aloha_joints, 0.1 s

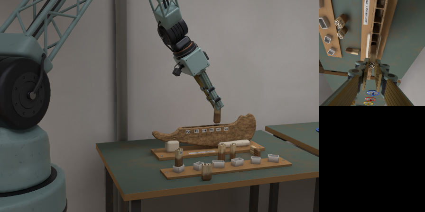R joints -47 44 96 122 -28 -83, 776 602 199, 55 1 -83, 0 100 1, 15. Torso joints 147. Base. Camera 88 -853 516, 29 93 -20, 96 -30 1
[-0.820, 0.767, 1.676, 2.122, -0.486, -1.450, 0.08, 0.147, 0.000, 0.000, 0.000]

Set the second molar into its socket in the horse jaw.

[-0.821, 0.780, 1.686, 2.068, -0.475, -1.390, 0.00, 0.147, 0.000, 0.000, 0.000]
